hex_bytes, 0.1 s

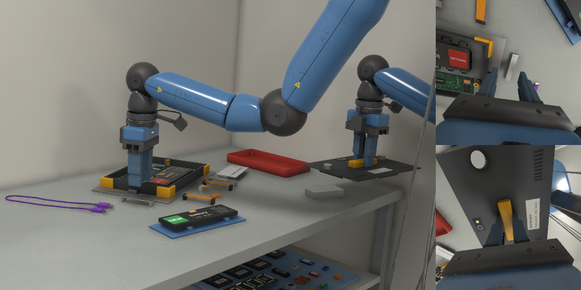R 381 363 1529, 0 100 0, 63 0 -77, 21. L -153 398 1384, 0 100 0, -28 0 -96, 44. Base. Camera 1317, 1 22 98, 100 -6 0

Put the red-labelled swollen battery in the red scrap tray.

800800800800800800FFF80A7978017FD7F97194CC800800800
